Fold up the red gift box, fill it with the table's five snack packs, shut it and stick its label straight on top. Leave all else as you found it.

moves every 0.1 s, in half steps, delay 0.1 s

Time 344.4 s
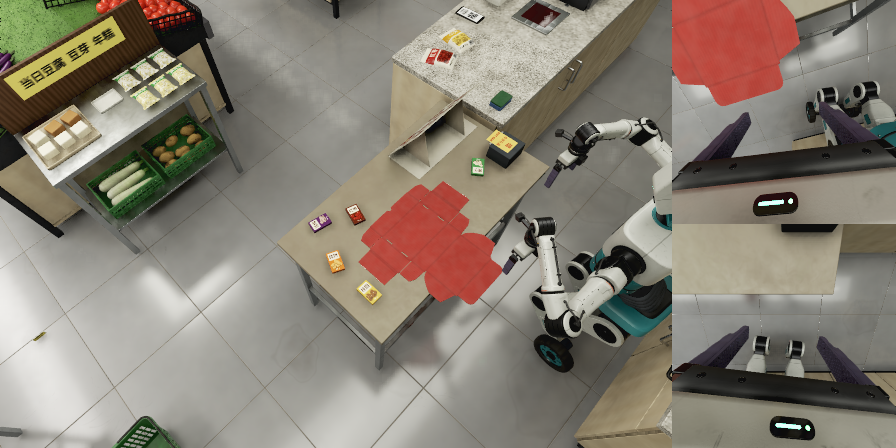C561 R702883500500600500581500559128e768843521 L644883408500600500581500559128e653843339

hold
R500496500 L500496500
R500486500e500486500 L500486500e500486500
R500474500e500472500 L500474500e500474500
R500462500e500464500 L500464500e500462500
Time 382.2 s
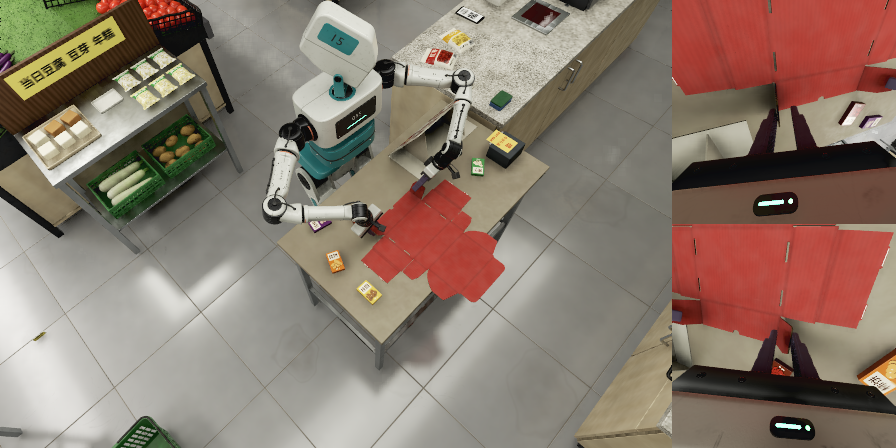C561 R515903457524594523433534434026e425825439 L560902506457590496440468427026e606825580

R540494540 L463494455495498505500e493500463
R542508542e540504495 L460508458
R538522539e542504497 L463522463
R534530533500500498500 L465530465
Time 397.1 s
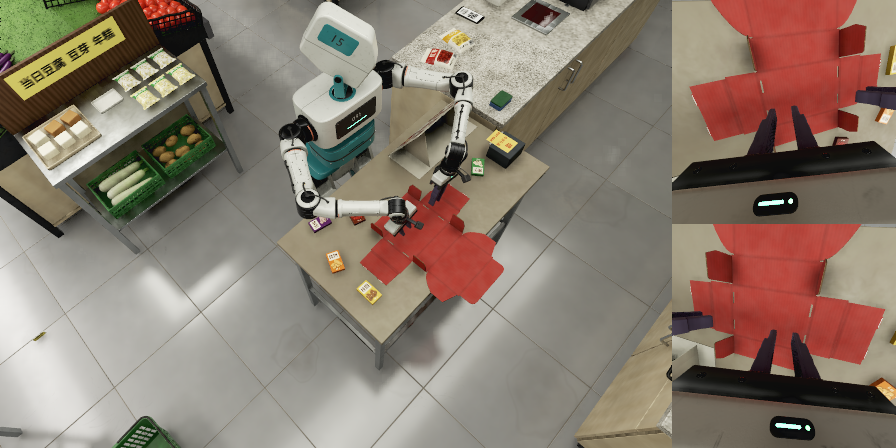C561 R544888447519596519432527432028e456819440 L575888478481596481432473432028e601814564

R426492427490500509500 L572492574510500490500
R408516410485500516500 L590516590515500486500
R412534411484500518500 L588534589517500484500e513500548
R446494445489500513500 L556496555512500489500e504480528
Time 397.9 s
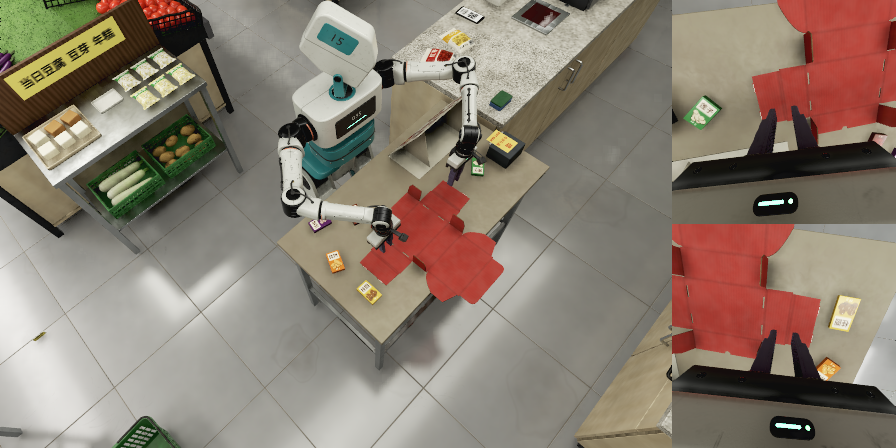C561 R523882427508599507429510430028e445813438 L595882499492599492430489430028e604809579

hold
R498506498500500500512 L500506502500500500512
R489542486498500500500 L508542508502500498500
R478582474497498503525 L516584517503500497524
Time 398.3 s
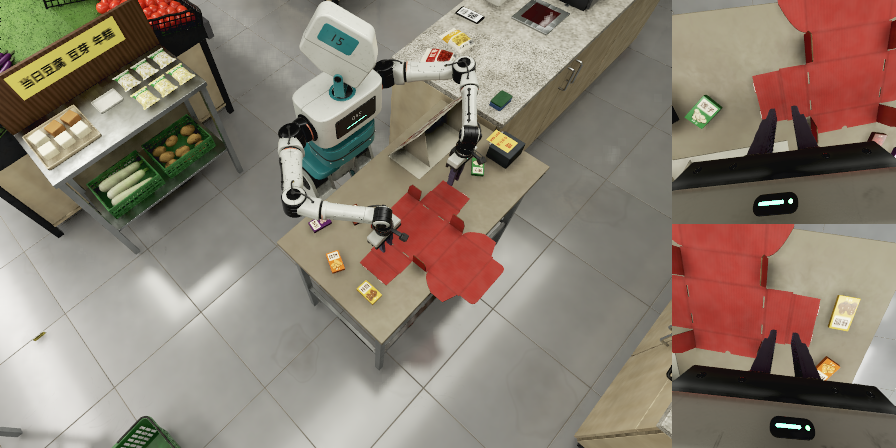C561 R523883427507599507429510430028e445814438 L595883499493599493430489430028e604809579

R472600469497498505500 L519600520503498497500
R472600469497500503522 L521598522503498495517e503532503
R475592471495500503500e498534500 L519592520503500495500
R478582476 L516580515503500497500
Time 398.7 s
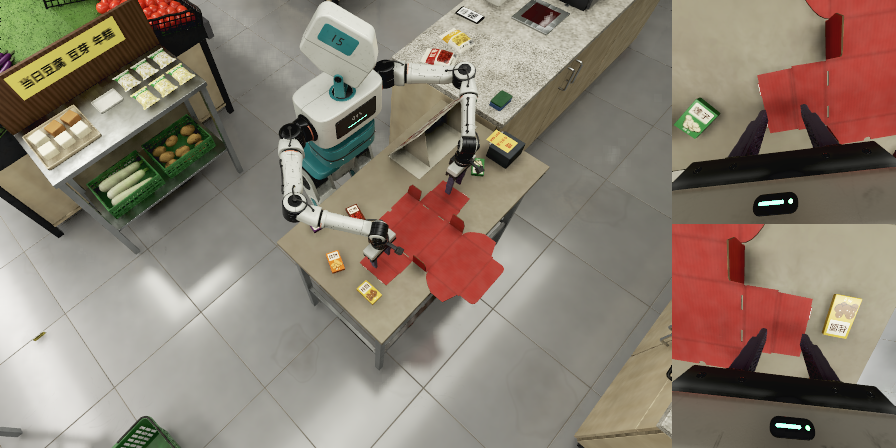C561 R518902421505600505430507429064e443822438 L599903503495600495430493429064e605817579

R486564485 L511564512
R492546494498500500500 L503546505
R505520505 L494520493500500498500
R513504513 L487504487
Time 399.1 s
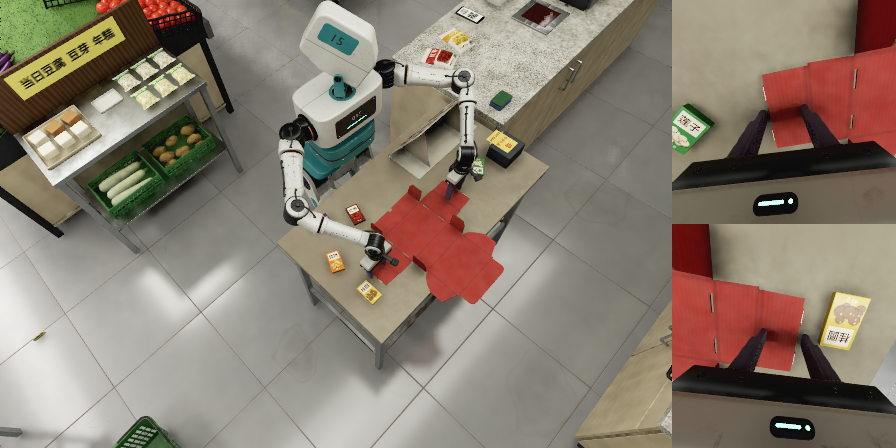C561 R514917417503600503430505429064e444828438 L602917506496600497430495429064e605823578

R513504511 L487504489
hold
R505502505
hold
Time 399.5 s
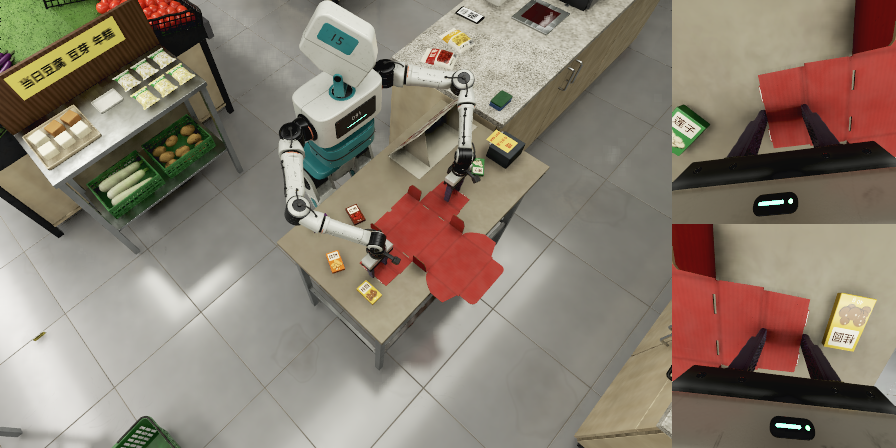C561 R515917418503600502430504429065e445828438 L600917504497600497430496429064e605823576

hold
R508500506500500500500 L493502495
R508496506 L492498494500500500500
R508492506498500502500 L492492494503500497500
R508486506495500505500 L493488495505500495500
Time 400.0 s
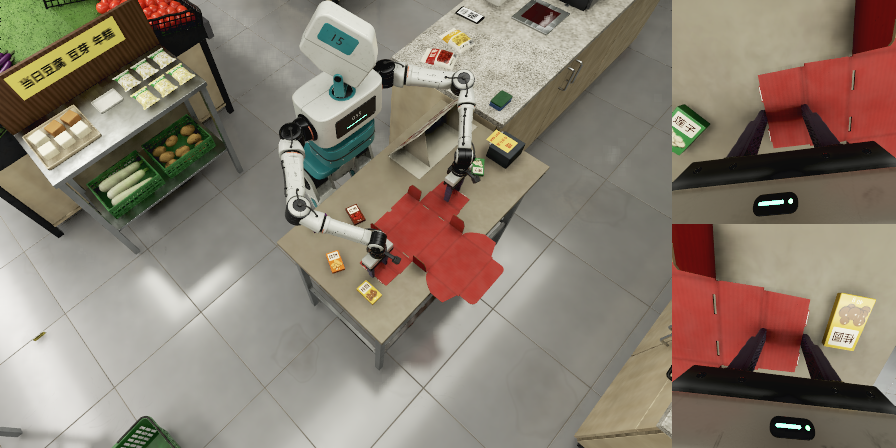C561 R516917418502600502430502429065e445828438 L600917504498600498430497429065e605823576

R508482506492498508500 L494482493508500492500
R508480508490498510500 L492480494510500490500
R510480508487500513500 L491480490513500487500
R510478510483500516500 L489478488517502484500
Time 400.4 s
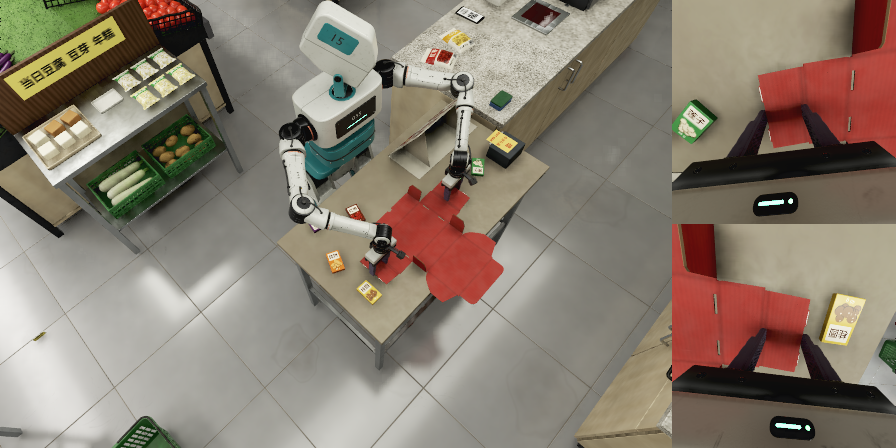C561 R516913419493600494430491429065e449825438 L600914504506600506431509429065e603820571

R513480513483500516500 L489478486517502484500
R516482515485500514500 L486480485515500484500
R516484517487500513500 L484482483513500485500
R519484518487500513500 L481484482513500487500
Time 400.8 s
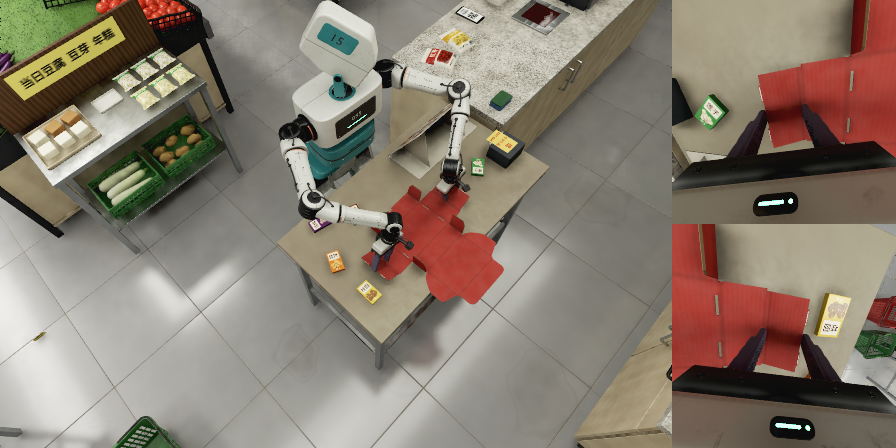C561 R518909420480596480432472432065e458822440 L598909502520596520433528431065e599818559

R519488520487498513500 L481488482512500489500
R519492518490498510500 L481490482510502490500
R514496515495500505500 L487496487505502495500
R508502508502500498500 L492502494498500502500
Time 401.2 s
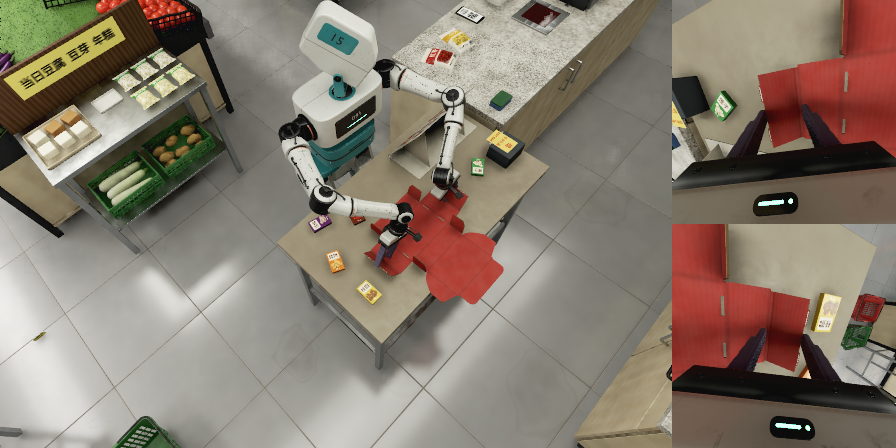C561 R520906423471591470436458435066e468821444 L596906500529591530436542435065e592817548

R498512498515498486500 L503514503485500516500
R490522490529498473500 L509520510473500527500
R487528489534500468500 L511524512466500532500e553504599
R489528488536500467496 L511526512465502535497
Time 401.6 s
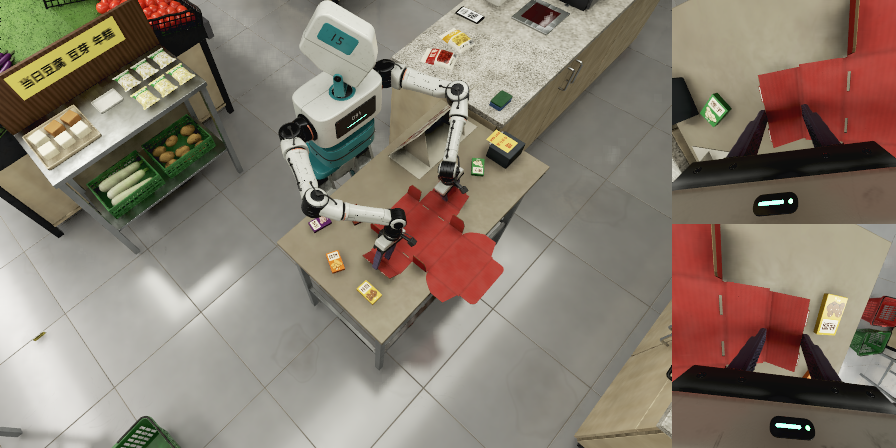C561 R518909420482597481432474431065e461821441 L598909502519596519433526431065e597818556

R487526487532500470506 L513524513468500532500
R484524483525500474490 L516522517475500526493
R487522487516500482496 L513522513482500519500
R494520491511500487495 L506522507488500511500
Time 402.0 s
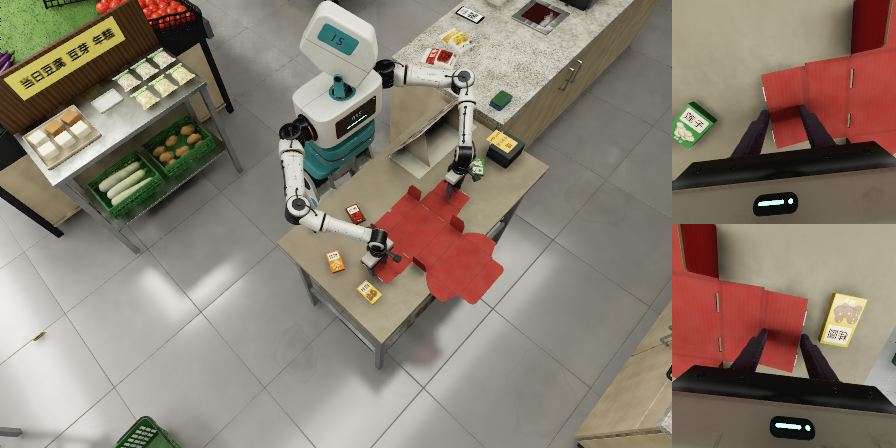C561 R515914417502600502430503429061e445827438 L601914505498600498430497429058e605821576

R503512503506500492500 L497512497493500506500
R509498510503500497490 L490498490497500505496
R510478510503500497496 L490478490497500505500
R510460510 L491460490497500503496
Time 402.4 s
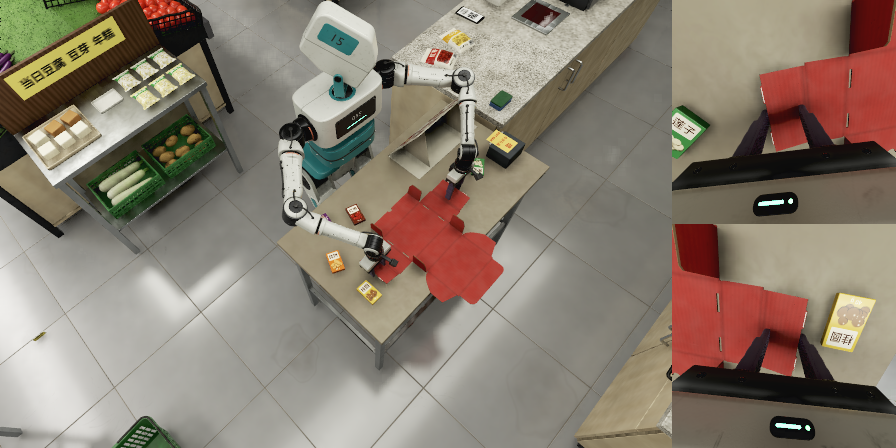C561 R515915418507600507430510429052e442829438 L600915505493599493430490429054e606824580

R513446513503500495500e495472497 L486446485497500503500
R517438519505500497492e498482498 L481438482497500503493e500470500
R522436524505500497500e504474499 L476434477495500503500e498468492
R530436532503500497484 L471434470497500505494e496472484
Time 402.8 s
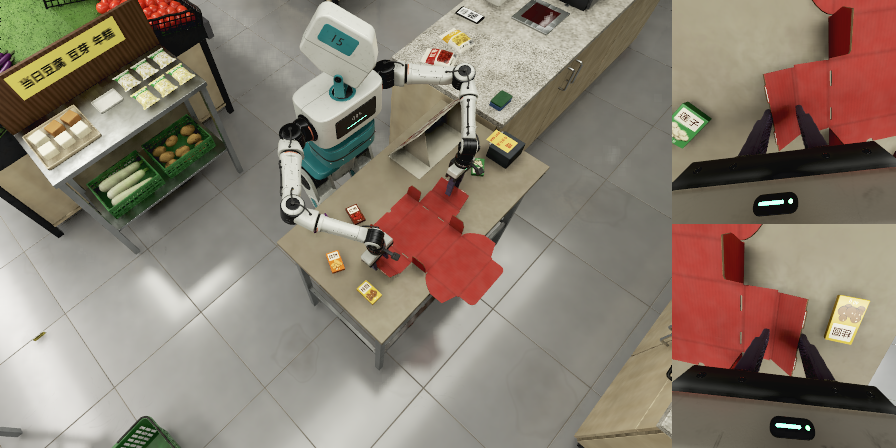C561 R518903421510599510431514429054e441825438 L598903501491599490430486429044e606820581

R539438538503500497500 L462438461497500505500e494478473
R545442545503500497479 L454442453497500503494e490476467
R548456550505500495500 L450456452495500505500e490484463
R551468552507500494496 L450468450494500508496e490490463
